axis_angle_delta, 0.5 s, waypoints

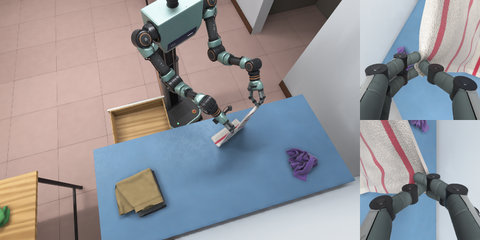R 713 -116 1210, 68 28 -68, 74 -25 63, 0, tips 0 1 143, 12 -1 146, -12 16 145. L 695 121 1209, 67 -28 -69, -74 -26 -62, 0, tips 0 7 145, 12 -7 147, -12 -7 147. Base. Camera 876 -586 2301, -33 23 -91, 63 78 -4

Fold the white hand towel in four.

right position: 0.8 0.0 -0.5; rotation: 0.25 0.94 -0.23 0.6; thumb: 0.0 0.9 -0.5; index: 0.0 -1.0 -0.5; middle: 0.0 -0.5 -0.2
left position: 0.8 0.1 -0.5; rotation: -0.71 0.25 0.66 0.4; gripper: 0.0; thumb: 0.0 -1.2 -0.6; index: 0.0 1.3 -0.7; middle: 0.0 1.3 -0.6
base: 10.7 0.7 0.1
